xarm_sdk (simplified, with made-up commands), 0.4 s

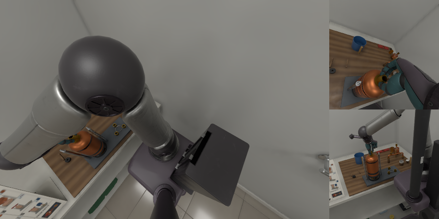R 411 219 1041, 0 -1 -100, 83 -56 1, 16, tips 15 31 124, 23 62 125, 6 63 125, -10 43 57, -22 41 51. Base. Camera -19 100 1547, 30 -42 -86, -81 -58 0
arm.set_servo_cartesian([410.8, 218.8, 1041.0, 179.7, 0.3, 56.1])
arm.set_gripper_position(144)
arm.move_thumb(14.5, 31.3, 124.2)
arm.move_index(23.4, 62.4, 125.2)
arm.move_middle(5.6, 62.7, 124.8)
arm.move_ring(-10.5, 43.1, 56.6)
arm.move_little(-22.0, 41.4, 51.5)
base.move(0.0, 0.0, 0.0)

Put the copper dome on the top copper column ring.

arm.set_servo_cartesian([411.7, 219.2, 1032.9, 180.0, -0.3, 56.1])
arm.set_gripper_position(14)
arm.move_thumb(16.8, 53.1, 116.4)
arm.move_index(21.5, 50.5, 121.2)
arm.move_middle(6.3, 53.8, 121.1)
arm.move_ring(-10.7, 43.3, 56.3)
arm.move_little(-21.3, 41.3, 52.2)
base.move(0.1, -0.1, 0.0)
